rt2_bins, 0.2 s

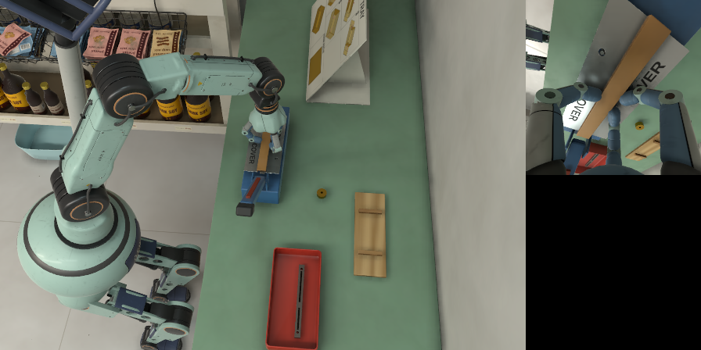R 414 219 82, 2 -3 -100, 100 -5 2, 25, tips 0 -26 132, 15 10 131, -14 10 131. Base. Camera 512 -677 1334, -7 53 -84, 100 8 -4

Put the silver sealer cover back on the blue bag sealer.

0 128 128 123 128 128 128 238 128 128 128 128 128 128 128 128 128 128 128 128
